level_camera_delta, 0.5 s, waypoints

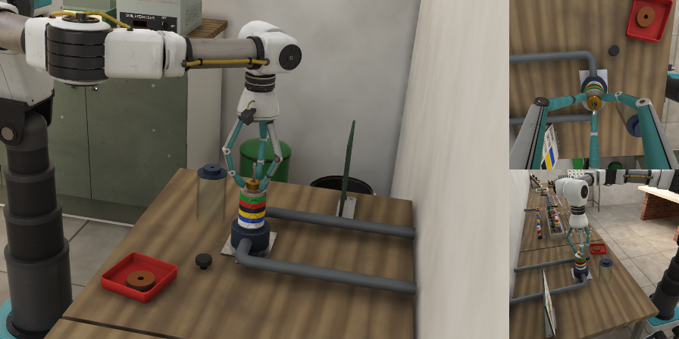R 30 586 1224, 0 100 0, -70 0 71, 35, tips 0 -24 200, 20 12 199, -21 12 200. Base. Camera 739, 2 41 91, 100 -5 0

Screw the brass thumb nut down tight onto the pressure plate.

R500500500500349500501t500501500i500500500m500500500 B500500500
